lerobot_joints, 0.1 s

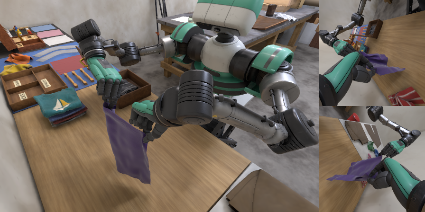R joints 90 24 -47 75 96 -87 -62, 583 -36 303, 35 16 -92, -24 97 8, 0, tips 15 38 124, 16 53 125, 6 45 62, -11 43 55, -23 42 51. L joints 93 33 -48 68 105 -99 -82, 581 142 300, 34 -16 -93, 42 91 0, 0, tips 16 -45 121, 17 -54 124, 7 -45 63, -10 -43 56, -22 -42 51. Torso joints 223. Base. Camera 749 384 641, -51 -59 -63, -75 66 0
{"right_j1.pos": 90.2, "right_j2.pos": 24.5, "right_j3.pos": -46.5, "right_j4.pos": 74.9, "right_j5.pos": 95.7, "right_j6.pos": -86.6, "right_j7.pos": -62.1, "right_grip.pos": 0, "right_thumb_x.pos": 15.0, "right_thumb_y.pos": 38.2, "right_thumb_z.pos": 124.2, "right_index_x.pos": 16.4, "right_index_y.pos": 53.1, "right_index_z.pos": 125.0, "right_middle_x.pos": 6.4, "right_middle_y.pos": 45.1, "right_middle_z.pos": 62.3, "right_ring_x.pos": -10.6, "right_ring_y.pos": 43.3, "right_ring_z.pos": 55.2, "right_little_x.pos": -22.6, "right_little_y.pos": 41.9, "right_little_z.pos": 50.7, "left_j1.pos": 93.3, "left_j2.pos": 33.2, "left_j3.pos": -48.3, "left_j4.pos": 68.2, "left_j5.pos": 105.3, "left_j6.pos": -98.5, "left_j7.pos": -81.7, "left_grip.pos": 0, "left_thumb_x.pos": 16.0, "left_thumb_y.pos": -45.4, "left_thumb_z.pos": 121.1, "left_index_x.pos": 16.8, "left_index_y.pos": -53.9, "left_index_z.pos": 123.6, "left_middle_x.pos": 6.7, "left_middle_y.pos": -45.0, "left_middle_z.pos": 62.8, "left_ring_x.pos": -10.4, "left_ring_y.pos": -42.6, "left_ring_z.pos": 55.8, "left_little_x.pos": -22.0, "left_little_y.pos": -42.2, "left_little_z.pos": 50.9, "t1.pos": 223.0, "forward.pos": 0.0, "left.pos": 0.0, "turn_left.pos": 0.0}

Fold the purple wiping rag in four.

{"right_j1.pos": 90.2, "right_j2.pos": 24.5, "right_j3.pos": -46.5, "right_j4.pos": 74.9, "right_j5.pos": 95.7, "right_j6.pos": -86.6, "right_j7.pos": -62.1, "right_grip.pos": 0, "right_thumb_x.pos": 17.9, "right_thumb_y.pos": 59.0, "right_thumb_z.pos": 115.7, "right_index_x.pos": 20.6, "right_index_y.pos": 33.1, "right_index_z.pos": 115.7, "right_middle_x.pos": 6.4, "right_middle_y.pos": 45.1, "right_middle_z.pos": 62.4, "right_ring_x.pos": -9.9, "right_ring_y.pos": 43.4, "right_ring_z.pos": 55.6, "right_little_x.pos": -22.1, "right_little_y.pos": 41.9, "right_little_z.pos": 51.0, "left_j1.pos": 93.3, "left_j2.pos": 33.2, "left_j3.pos": -48.3, "left_j4.pos": 68.2, "left_j5.pos": 105.3, "left_j6.pos": -98.5, "left_j7.pos": -81.7, "left_grip.pos": 0, "left_thumb_x.pos": 20.9, "left_thumb_y.pos": -79.1, "left_thumb_z.pos": 99.3, "left_index_x.pos": 24.7, "left_index_y.pos": -16.8, "left_index_z.pos": 98.6, "left_middle_x.pos": 6.6, "left_middle_y.pos": -44.6, "left_middle_z.pos": 63.2, "left_ring_x.pos": -10.6, "left_ring_y.pos": -42.8, "left_ring_z.pos": 55.4, "left_little_x.pos": -21.4, "left_little_y.pos": -41.3, "left_little_z.pos": 51.6, "t1.pos": 223.0, "forward.pos": -0.1, "left.pos": -0.1, "turn_left.pos": 0.0}
